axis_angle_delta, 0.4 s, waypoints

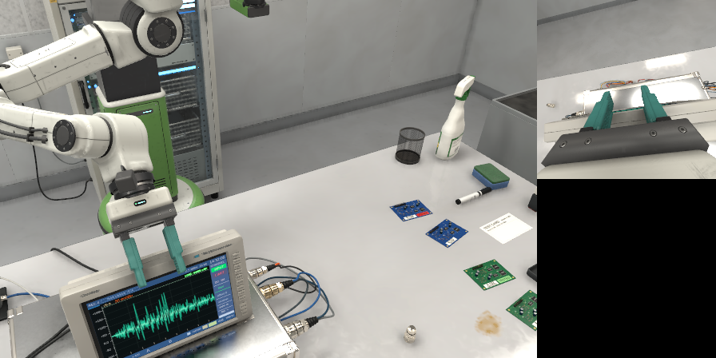R 835 -162 322, 74 0 -68, 0 -100 0, 50. Camera 1346 -244 844, -72 38 -58, 46 89 0

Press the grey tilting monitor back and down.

position: -3.6 0.0 -0.7; rotation: -0.13 0.99 0.05 0.6; gripper: 5.0
